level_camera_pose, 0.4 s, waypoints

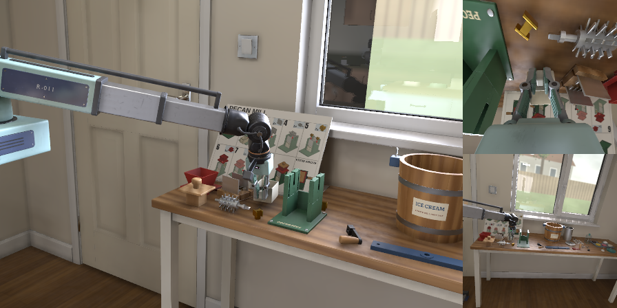R 106 484 1311, 9 97 24, -93 0 37, 13. Base. Camera 540, 1 26 96, 100 -3 0
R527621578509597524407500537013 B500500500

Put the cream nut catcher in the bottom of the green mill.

R517614555509597524407500535006
